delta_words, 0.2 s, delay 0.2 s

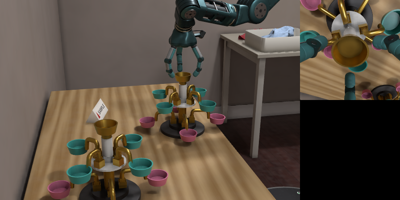R 107 373 1329, 0 100 -1, 12 -1 -99, 76, tips 0 -46 153, 40 23 153, -40 23 152. Base. Camera 598, -1 34 94, 100 2 0

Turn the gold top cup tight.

R up 46 away 1 ccw 15 open 1t500500500i500500500m499501500 B500500500
